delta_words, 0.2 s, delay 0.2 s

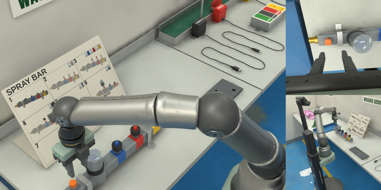R -185 891 685, -1 100 0, 66 1 75, 39. Base. Camera 1047, 0 67 75, 100 0 0

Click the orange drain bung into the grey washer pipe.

R right 37 up 42 away 2 tipaway 0 B500500500
